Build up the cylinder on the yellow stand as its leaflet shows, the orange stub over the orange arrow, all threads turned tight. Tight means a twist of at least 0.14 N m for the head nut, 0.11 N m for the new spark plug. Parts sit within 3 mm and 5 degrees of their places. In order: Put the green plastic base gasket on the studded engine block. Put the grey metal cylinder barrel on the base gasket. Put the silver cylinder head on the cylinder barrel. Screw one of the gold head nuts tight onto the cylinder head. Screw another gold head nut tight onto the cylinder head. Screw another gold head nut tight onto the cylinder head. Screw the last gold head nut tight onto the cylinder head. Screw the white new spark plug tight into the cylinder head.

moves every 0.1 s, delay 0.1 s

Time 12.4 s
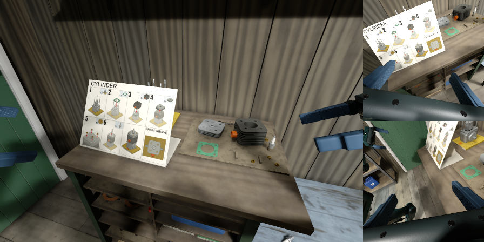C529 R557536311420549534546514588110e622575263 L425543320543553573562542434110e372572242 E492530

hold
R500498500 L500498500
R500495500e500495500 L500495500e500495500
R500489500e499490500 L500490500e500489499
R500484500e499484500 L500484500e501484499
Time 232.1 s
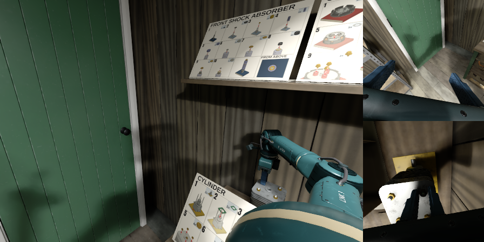C516 R596616402500600501555499583020e589559327 L383548245483553583591542492110e396576151 E450517

R500500500500447500500
R500500500500447500500
R500500500500447500500
R500500500499447500500
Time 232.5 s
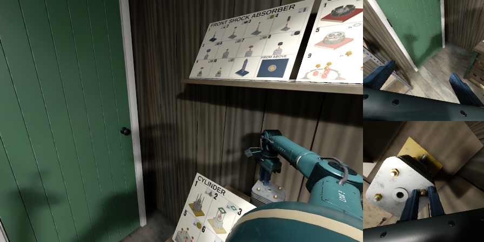C516 R596616402500600501478499597020e589559327 L383548245483553583591542492110e396576151 E450517

R500500500499459500500
R500500500500480500500
hold
hold
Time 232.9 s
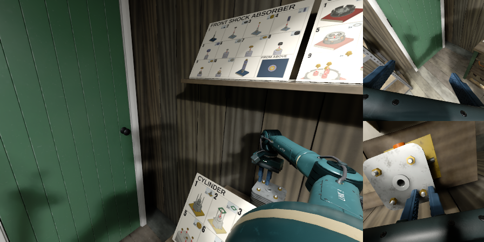C516 R596616402500600500435500576020e589558328 L383548245483553583591542492110e396576151 E450517

R500500500500501500480
hold
hold
hold
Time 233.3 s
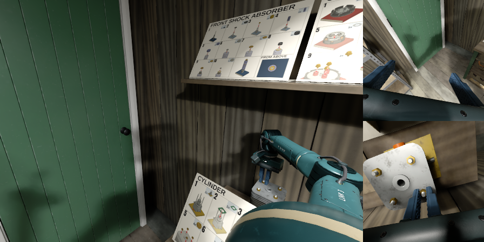C516 R596616402500600500436500577013e589558327 L383548245483553583591542492110e396576151 E450517

R500500500500511500500
R500500500500532500500
R500500500500546500500
R500500500500550500500
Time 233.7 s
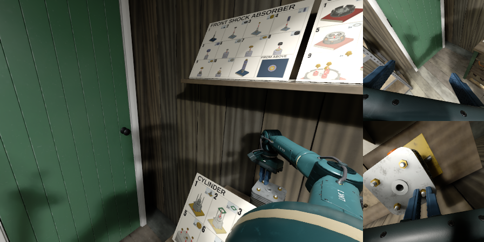C516 R596616402500600500463500593012e589558327 L383548245483553583591542492110e396576151 E450517

R500500500500551500500
R500500500500550500500
R500500500500551500500
R500500500500551500500
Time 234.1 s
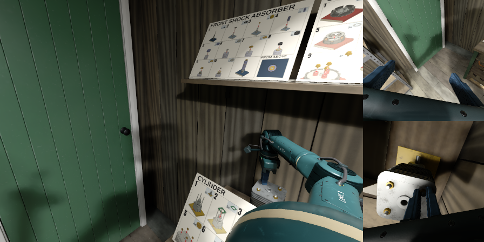C516 R596616402500600500529500596012e588559327 L383548245483553583591542492110e396576151 E450517

R500500500500551500500
R500500500500551500500e501497500
R500500500500550500500
R500500500500551499500
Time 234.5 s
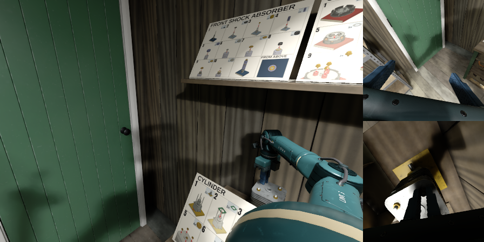C516 R596616402500600500592500539012e589559327 L383548245483553583591542492110e396576151 E450517

R500500500500551499500
R500500500500550500500
R500500500500550500500
R500500500500551500500
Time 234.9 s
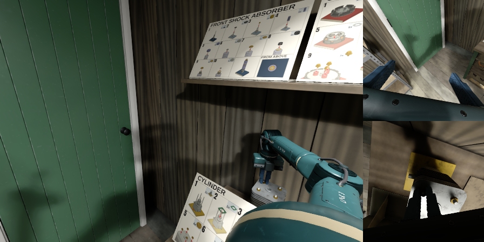C516 R596616402500600500593500464012e589559327 L383548245483553583591542492110e396576151 E450517

R500500500500551500500
R500500500500550500500
R500500500500551500500
R500500500500551500500
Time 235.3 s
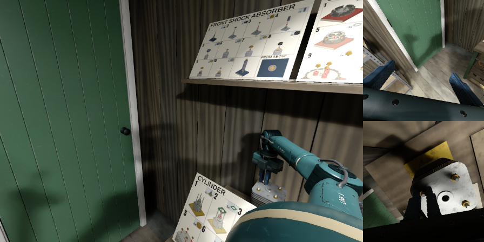C516 R596616402500600500551500414012e588560327 L383548245483553583591542492110e396576151 E450517

R500500500500540500500
R500500500500519500500
hold
hold
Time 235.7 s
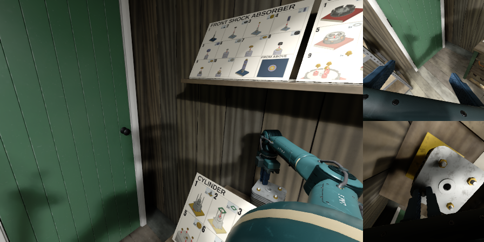C516 R595616402500600500497500400012e588561327 L383548245483553583591542492110e396576151 E450517

R500500500500523500500
R500500500500542500500
R500500500500530500500
R500500500500511500500
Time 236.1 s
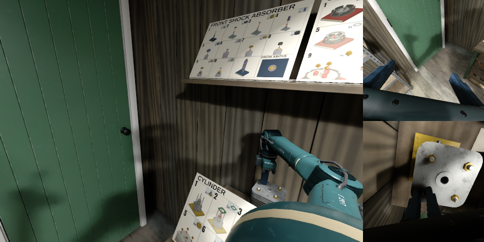C516 R595616402500600500461500408012e588561327 L383548245483553583591542492110e396576151 E450517

hold
hold
R500500500500523500500
R500500500500542500500
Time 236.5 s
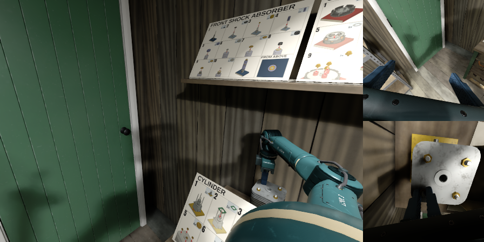C516 R595616402500600500453500412012e588561327 L383548245483553583591542492110e396576151 E450517

R500500500500531500500
R500500500500512500500
hold
hold
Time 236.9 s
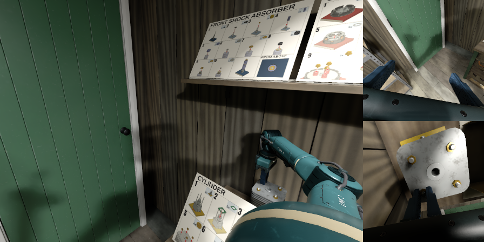C516 R595616402500600500425500434012e588562327 L383548245483553583591542492110e396576151 E450517

R500500500500517500500
R500500500500531500500
R500500500500523500500
R500500500500509500500
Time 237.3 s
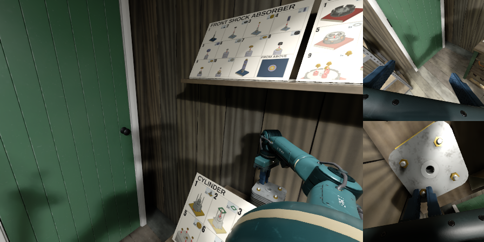C516 R595616402500600500412500452013e588562327 L383548245483553583591542492110e396576151 E450517

hold
hold
R500500500500501500510
R500500500500501500507
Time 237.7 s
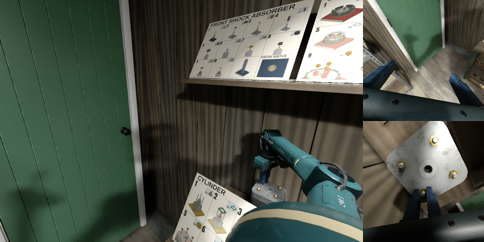C516 R596616402500600500409500459013e588562327 L383548245483553583591542492110e396576151 E450517

hold
hold
R500498500
R500489500
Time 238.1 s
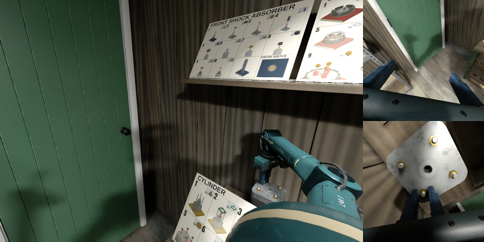C516 R596616402500600500409500460020e588562327 L383548245483553583591542492110e396576151 E450517

R501479498500498500500
R507476487500492500500
R515480474500486500512
R522490464500480500500
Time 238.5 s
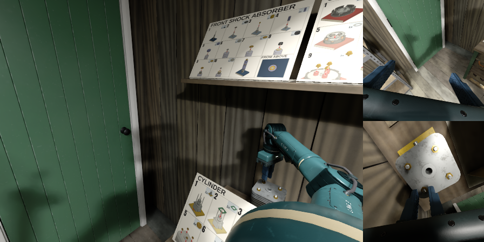C516 R598607398500600501412500452020e589563325 L383548245483553583591542492110e396576151 E450517

R526499457499476500500
R527505454499474500500
R527508454500472500500
R527510454500471499500
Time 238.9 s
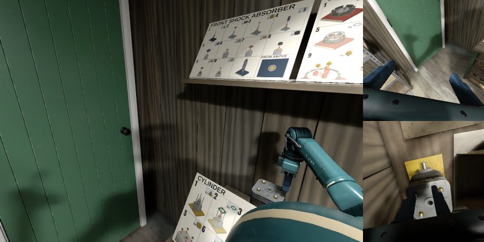C516 R608607380500600501435500424032e597572310 L383548245483553583591542492110e396576151 E450517

R527511455499471499500
R526511456499470500500
R525512455499469501500
R525513455499469500500
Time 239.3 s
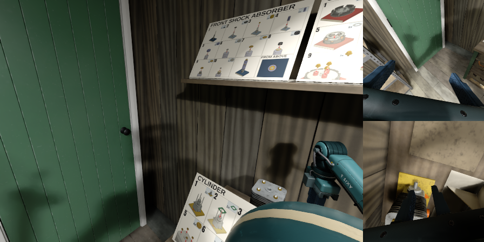C516 R619612360500600501475501403032e603577291 L383548245483553583591542492110e396576151 E450517

R526513456500468500500
R526513456500468500500
R526514456500468500500e498505464
R526515456500467500500e495507467
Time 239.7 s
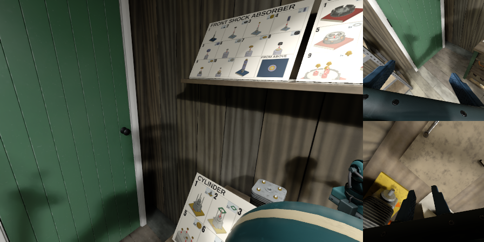C516 R630618340500600500523500403032e605577272 L383548245483553583591542492110e396576151 E450517

R525515457500468500500e494506470
R526514457500468500500e493505472
R525515458500468500500e492506476
R526516457500468500500e491507478
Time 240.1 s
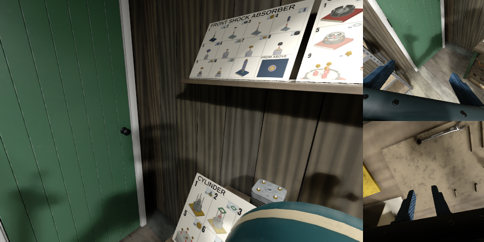C516 R640623323500600501561501421032e602580259 L383548245483553583591542492110e396576151 E450517

R525516457500469499500e491508481
R525516457500470499500e492505483
R526517456500470499500e494504487
R526517458500471500500e494505491
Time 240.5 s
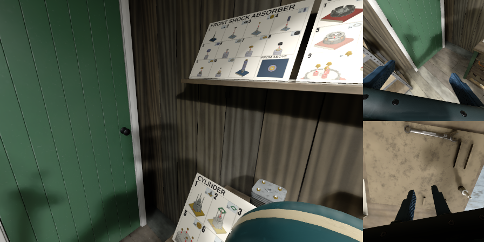C516 R652632300500600500593500463032e598583250 L383548245483553583591542492110e396576151 E450517

R525518458500472500500e496504494
R525518458500473499500e497502496
R525518458500475499500e499500499
R522517463499479499500e503496501
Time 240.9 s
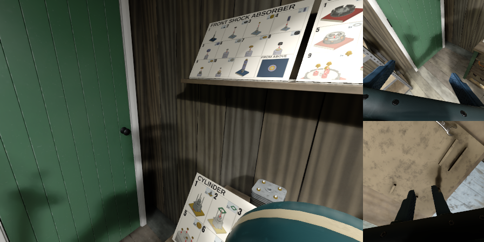C516 R663640281500600501600500503032e596584247 L383548245483553583591542492110e396576151 E450517

R519516468499484499500e505493503
R514511476500491500500e505494504
R510507484500496500500
R506503492
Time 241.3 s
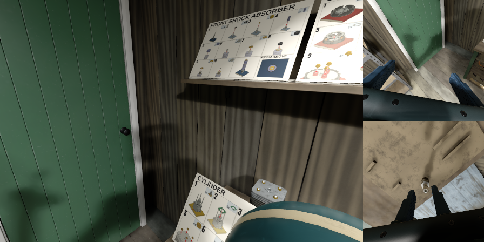C516 R670646268499600500597501523032e598581248 L383548245483553583591542492110e396576151 E450517

hold
hold
hold
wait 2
R499506499
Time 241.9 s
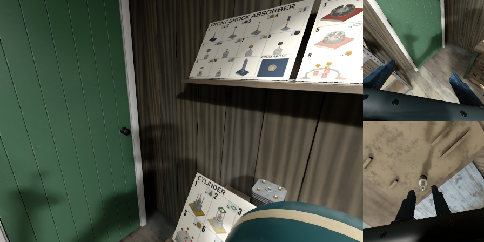C516 R671646267500600500597500524032e599581249 L383547245483553583591542492110e396576151 E450517

R498511499500499500500
R499516499
R500519500
R500521500
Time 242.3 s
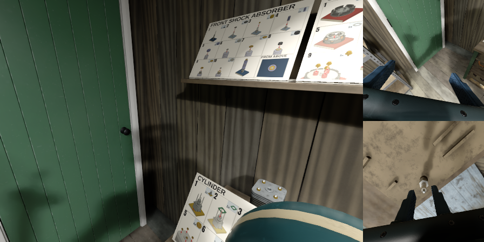C516 R670649267500600500597500525032e598582250 L383547245483553583591542492110e396576151 E450517

R501520500
R500517500
R500512501
R500508500
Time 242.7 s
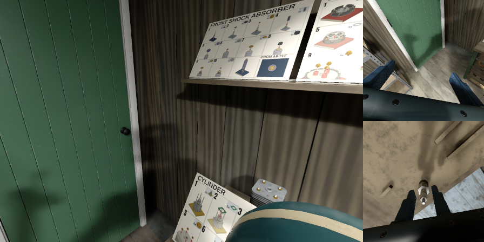C516 R670658267500600500597500525032e599584254 L383547245483553583591542492110e396576151 E450517

R501505500
hold
hold
R500500500500500500468
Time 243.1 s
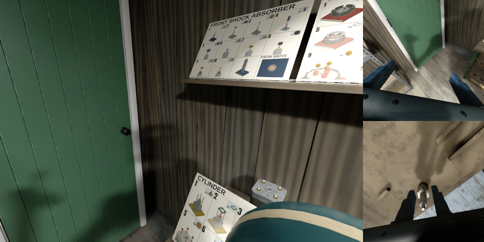C516 R670661267500600500597500525032e599584257 L383547245483553583591542492110e396576151 E450517

hold
hold
hold
hold
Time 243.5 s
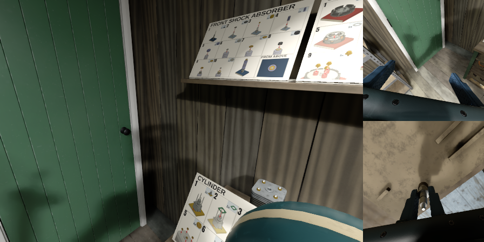C516 R670661267500600500597500525020e599584257 L383547245483553583591542492110e396576151 E450517

hold
R500488500
R498475501500499500500e495499483
R493468509500494500500
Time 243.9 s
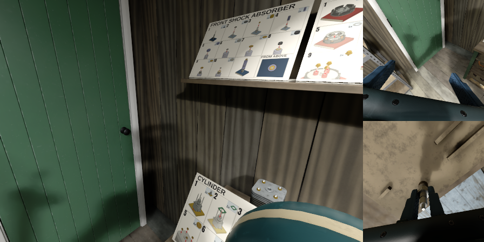C516 R670660267500600500597500525020e599583255 L383547245483553583591542492110e396576151 E450517

R487466520500487500500
R480468531500480500500e493504486
R475473538500476501500e493509495
R473477542500475501500e496507501
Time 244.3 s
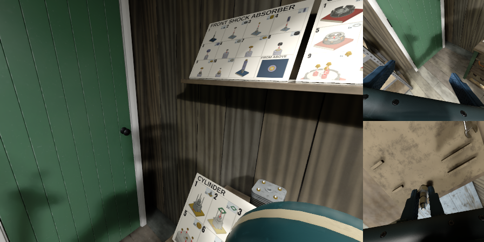C516 R664644277501600500589499546020e596584247 L383548245483553583591542492110e396576151 E450517

R473478543500473501500e500502503
R473479543500472501500e503499505
R473480544500471501500e506497509
R473481545500470501500e507495512
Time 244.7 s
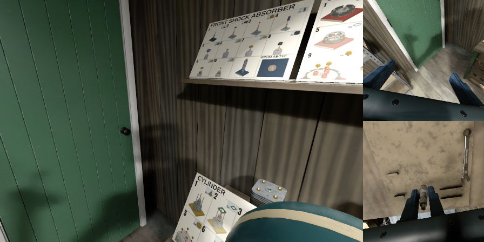C516 R654635294500600500567500574020e595586247 L383548245483553583591542492110e396576151 E450517

R472481545500470501500e508494515
R472482544500470500500e509494517
R472482543500469500500e510493520
R472482544500468501500e510491524
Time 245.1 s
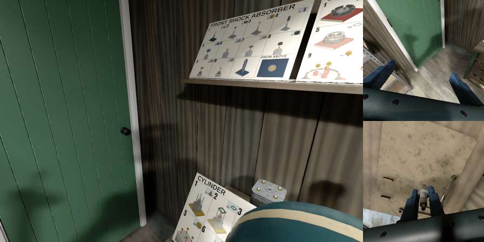C516 R642627314500600500527500596020e599583253 L383548245483553583591542492110e396576151 E450517

R473483544500469501500e510490527
R472484545500469500500e509490529
R472484544500469500500e508489532
R472484544500470500500e507487534
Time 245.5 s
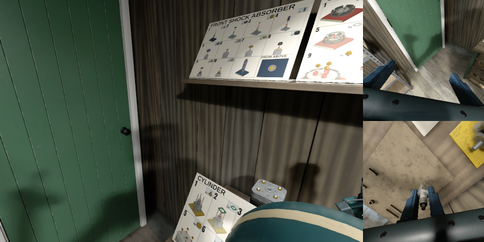C516 R630619333500600499479501598020e603579265 L383548245483553583591542492110e396576151 E450517

R472484545500470501500e505487537
R472485545501471501500e502488539
R473486544501472500500e497493540
R473486544500472500500e492496543
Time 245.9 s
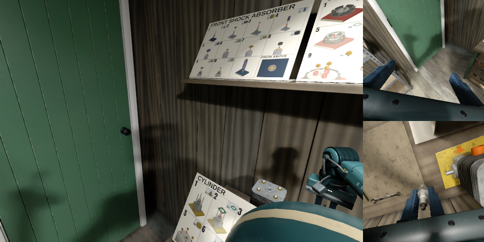C516 R618612354500600500437500578020e606573281 L383548245483553583591542492110e396576151 E450517

R472487544500473500500e491491544
R471488545500474500500
R472490545501476500500
R475493541501480500500
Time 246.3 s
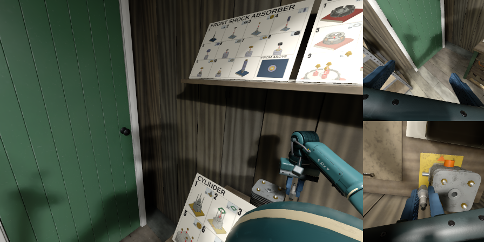C516 R605606376500600499409501541020e603569301 L383548245483553583591542492110e396576151 E450517

R478496535501485500500
R484501526501491500500e487495524
R490505516e490502515
R495506508e495502507
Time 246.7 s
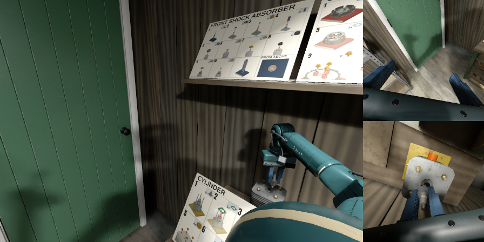C516 R597605389501600500403501523020e597563315 L383548245483553583591542492110e396576151 E450517

R499505502500500500500e498502502
R500503500e500500500
R500502499e500502499
R500501500e500501499
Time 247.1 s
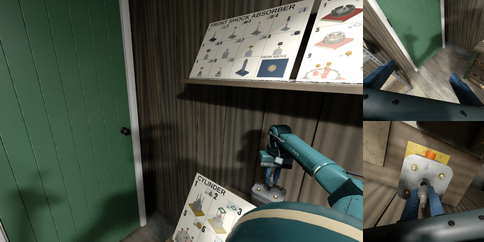C516 R596607391500600500403500523020e596564317 L383548245483553583591542492110e396576151 E450517

hold
hold
hold
R500501499
R499502498
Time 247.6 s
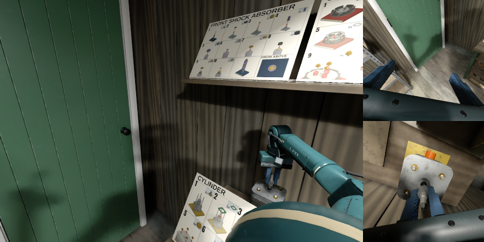C516 R596608391500600500403500523020e596564317 L383548245483553583591542492110e396576151 E450517

R499502499
R500503500
R500503500
R500503500
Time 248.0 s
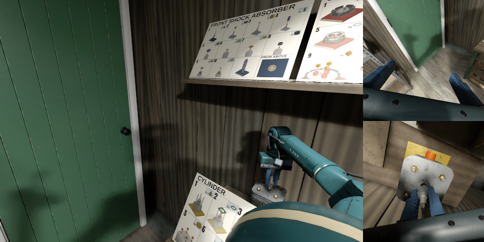C516 R596609391500600500403500523020e596564317 L383548245483553583591542492110e396576151 E450517

R500503500
R500503500
R500504500
R500504500
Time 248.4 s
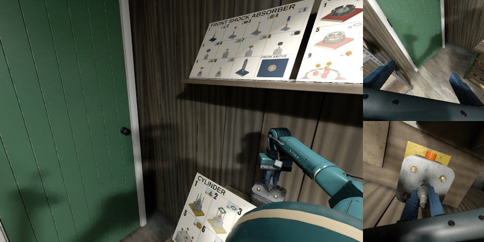C516 R596610391500600500403500523020e596565316 L383548245483553583591542492110e396576151 E450517

hold
hold
R500502500500523500500
R500502500500546500500
R500501500500554500500
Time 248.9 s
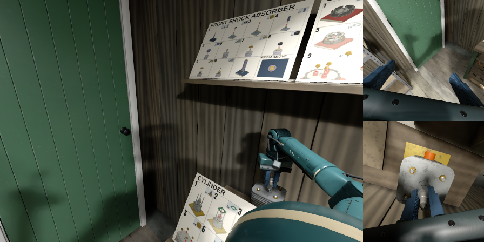C516 R596611391500600500407500536020e596565317 L383548245483553583591542492110e396576151 E450517

R500501500500555500500
R500501500500554500500
R500501500500554499500
R500501500500554499500
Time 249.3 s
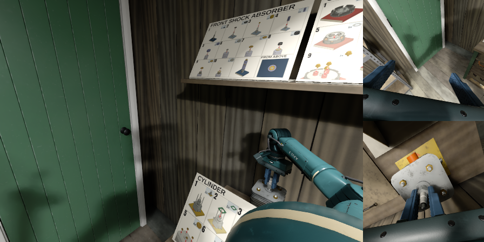C516 R596611391500600500462500593020e595567317 L383548245483553583591542492110e396576151 E450517

R500501500500554500500
R500501500500554500500
R500501500500554499500
R500501500500554499500e495510501
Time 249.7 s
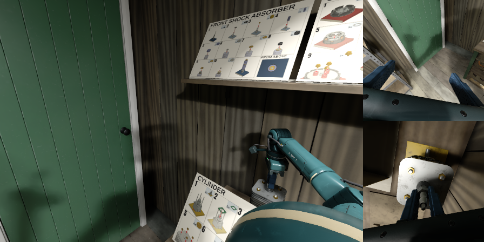C516 R596611391500600500534500594020e594570317 L383548245483553583591542492110e396576151 E450517

R500501500500554500500
R500501500500555500500
R500501500500554500500e499501500
R500501500500554500500
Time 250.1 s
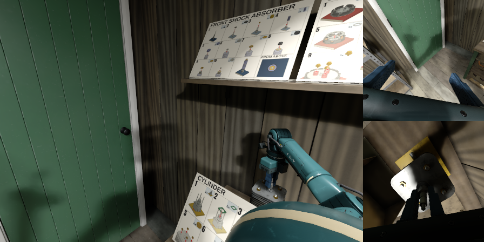C516 R596611391500600500592500539020e592573318 L383547245483553583591542492110e396576151 E450517

R500501500500554500500
R500501500500555500500e501499500
R500501500500554500500
R501501500500554500500e500500500
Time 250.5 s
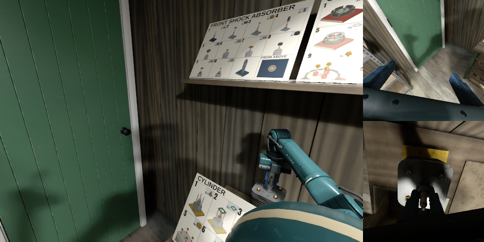C516 R596611391500600501586500450020e592574318 L383548245483553583591542492110e396576151 E450517

R500501500500554500500
R500501500500554500500e500501500
R500501500500554500500e502497500
R501501500500555500500
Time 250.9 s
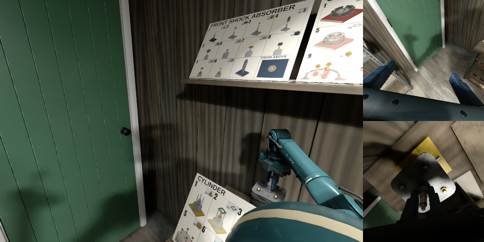C516 R596611391500600501522500403020e592574318 L383548245483553583591542492110e396576151 E450517

R501501500500554500500e500500501
R500501500500554500500
R500501500500555500500
R501501500500554500500e497504502
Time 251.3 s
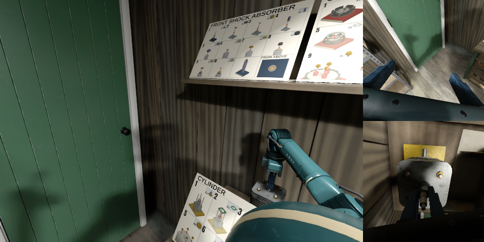C516 R596611391500600501443501418020e592574318 L383548245483553583591542492110e396576151 E450517

R501501500500550500500
R501501500500531500500
R500501500500511500500
hold
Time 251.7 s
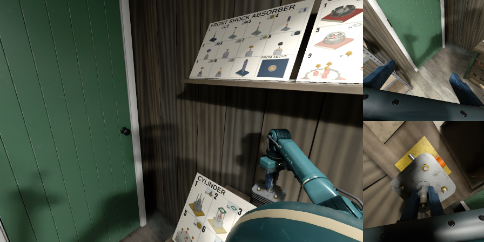C516 R596611391500600500404500471020e590576319 L383548245483553583591542492110e396576151 E450517

hold
R501501500500500500510
hold
hold
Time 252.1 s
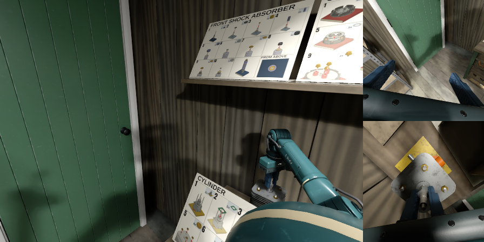C516 R596611391500600500404500473024e590576319 L383548245483553583591542492110e396576151 E450517

hold
R499500500500496500500
R499500500500477500500
R500500501500457500500
